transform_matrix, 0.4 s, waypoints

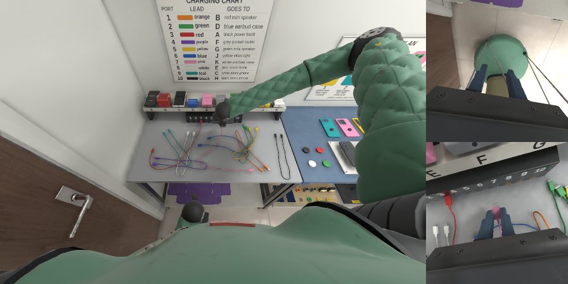R 724 -165 883, 45 -7 -89, -16 -99 0, 15. L 249 40 708, -2 -2 -100, -27 -96 2, 40. Base. Head -9 54. Camera 129 -14 1547, 57 -9 -82, -16 -99 0
right matrix: 0.877 -0.162 0.453 0.724 -0.144 -0.987 -0.074 -0.165 0.459 0.000 -0.889 0.883; gripper: 0.015
left matrix: 0.964 -0.266 -0.019 0.249 -0.266 -0.964 -0.017 0.040 -0.014 0.022 -1.000 0.708; gripper: 0.040
base: 0.000 0.000 0.000
head: -0.164 0.948

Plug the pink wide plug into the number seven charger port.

right matrix: 0.874 -0.163 0.458 0.761 -0.145 -0.987 -0.074 -0.176 0.463 -0.002 -0.886 0.838; gripper: 0.000
left matrix: 0.964 -0.266 -0.020 0.249 -0.266 -0.964 -0.017 0.039 -0.015 0.021 -1.000 0.708
